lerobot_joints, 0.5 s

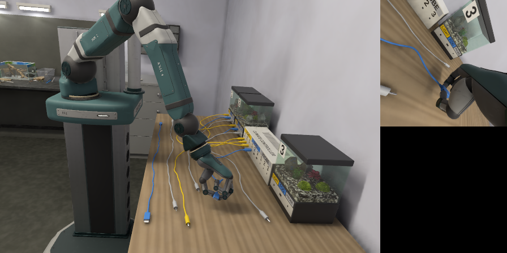R joints -57 48 107 -14 -27, 379 491 37, 29 -6 -96, 20 98 -1, 0, tips 17 36 103, 18 58 112, 7 45 63. Torso joints 659. Base. Camera 986 368 491, -93 5 -35, 2 100 8
{"j1.pos": -57.2, "j2.pos": 47.6, "j3.pos": 106.5, "j4.pos": -14.1, "j5.pos": -27.1, "grip.pos": 0, "thumb_x.pos": 16.7, "thumb_y.pos": 36.3, "thumb_z.pos": 103.2, "index_x.pos": 17.9, "index_y.pos": 58.2, "index_z.pos": 111.9, "middle_x.pos": 6.6, "middle_y.pos": 44.7, "middle_z.pos": 63.1, "t1.pos": 659.2, "forward.pos": 0.0, "left.pos": 0.0, "turn_left.pos": 0.0}

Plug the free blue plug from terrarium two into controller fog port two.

{"j1.pos": -56.7, "j2.pos": 54.2, "j3.pos": 100.2, "j4.pos": -14.6, "j5.pos": -27.4, "grip.pos": 0, "thumb_x.pos": 20.1, "thumb_y.pos": 56.6, "thumb_z.pos": 93.0, "index_x.pos": 25.2, "index_y.pos": 28.8, "index_z.pos": 87.2, "middle_x.pos": 6.6, "middle_y.pos": 44.3, "middle_z.pos": 63.4, "t1.pos": 659.3, "forward.pos": 0.0, "left.pos": 0.0, "turn_left.pos": 0.0}
